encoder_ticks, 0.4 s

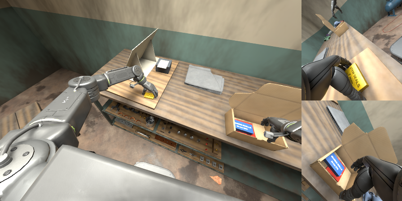R joints 79 98 -93 131 42 -63 48, 405 -436 953, -3 -29 -96, 99 -12 0, 66, tips 12 0 104, 17 79 105, 3 79 105, -11 79 103, -23 80 90. L joints 70 31 -87 58 117 -62 -78, 579 146 830, 0 0 -100, 1 100 0, 81, tips 12 11 103, 18 -89 104, 3 -90 105, -11 -90 102, -24 -88 85. Torso joints 726. Base. Head 15 53. Camera 125 18 1388, 59 15 -80, 25 -97 0
2947,3159,994,3534,2531,1328,2596,66,12,0,104,17,79,105,3,79,105,-11,79,103,-23,80,90,2839,2406,1062,2704,3375,1344,1161,81,12,11,103,18,-89,104,3,-90,105,-11,-90,102,-24,-88,85,726,0,0,2048,2213,2647

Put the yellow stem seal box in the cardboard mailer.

2947,3158,994,3533,2531,1328,2596,66,13,0,104,17,78,105,3,79,105,-11,79,103,-24,79,90,2839,2406,1061,2704,3374,1344,1162,69,12,0,104,17,-79,105,3,-84,105,-11,-85,102,-24,-84,87,726,0,0,2048,2213,2647
